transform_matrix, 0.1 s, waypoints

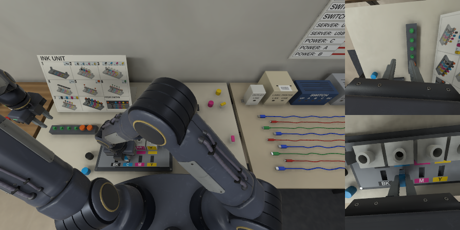R 267 203 860, 0 0 -100, 0 -100 0, 13. L 378 527 974, 0 0 -100, 99 -17 0, 32. Base. Head 0 57. Camera 42 3 1544, 54 0 -84, 0 -100 0
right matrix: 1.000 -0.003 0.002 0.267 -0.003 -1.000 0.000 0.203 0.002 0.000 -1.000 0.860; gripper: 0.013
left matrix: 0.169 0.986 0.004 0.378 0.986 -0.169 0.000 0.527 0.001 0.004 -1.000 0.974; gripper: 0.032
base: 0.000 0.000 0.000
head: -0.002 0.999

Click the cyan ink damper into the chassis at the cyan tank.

right matrix: 1.000 -0.003 0.002 0.267 -0.003 -1.000 0.000 0.203 0.002 0.000 -1.000 0.854; gripper: 0.000
base: 0.001 -0.001 -0.001
head: -0.002 0.988
